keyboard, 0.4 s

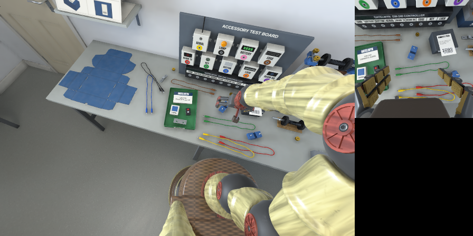R 288 705 400, 11 93 36, 96 0 -29, 132. Base. Camera 908, 0 90 43, 100 0 0

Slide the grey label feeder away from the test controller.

> d83 f19 w42 k10 q4 j3
